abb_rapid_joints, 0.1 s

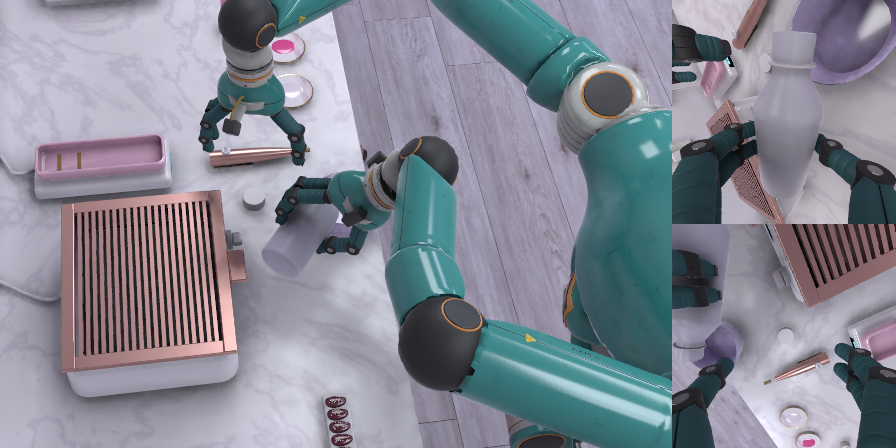R joints 110 85 -65 94 -79 98 -120, 538 -337 130, -1 1 -100, 92 -39 -1, 110, tips 0 -64 145, 12 63 147, -12 63 146. L joints 138 15 -89 95 -117 75 -94, 482 -214 97, 61 -22 -76, -63 44 -64, 51, tips 0 36 145, 12 -32 146, -12 -32 146. Torso joints 343. Camera 609 623 1278, -12 -58 -81, -99 15 4
T_ROB_R: MoveAbsJ [109.9,84.5,-65.3,93.7,-79.3,97.9,-120.3], vmax, fine, tool0;
T_ROB_R: g_MoveTo 110.3;
T_ROB_R: Set_thumb [0.0,-64.4,145.5];
T_ROB_R: Set_index [11.5,62.9,147.0];
T_ROB_R: Set_middle [-11.5,63.1,146.3];
T_ROB_L: MoveAbsJ [137.9,15.2,-89.4,94.5,-117.1,74.9,-94.1], vmax, fine, tool0;
T_ROB_L: g_MoveTo 51.4;
T_ROB_L: Set_thumb [0.0,36.5,145.0];
T_ROB_L: Set_index [11.5,-31.9,146.4];
T_ROB_L: Set_middle [-11.5,-32.2,146.3];
Set_torso [343.5];

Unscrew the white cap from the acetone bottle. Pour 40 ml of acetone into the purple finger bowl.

T_ROB_R: g_MoveTo 109.9;
T_ROB_R: Set_thumb [0.0,-63.6,145.2];
T_ROB_R: Set_index [11.5,63.3,147.0];
T_ROB_R: Set_middle [-11.5,63.9,147.0];
T_ROB_L: MoveAbsJ [138.9,14.3,-89.8,94.1,-116.8,76.2,-94.6], vmax, fine, tool0;
T_ROB_L: g_MoveTo 36.8;
T_ROB_L: Set_thumb [0.0,7.9,136.4];
T_ROB_L: Set_index [11.5,-8.4,140.3];
T_ROB_L: Set_middle [-11.5,-9.1,140.3];
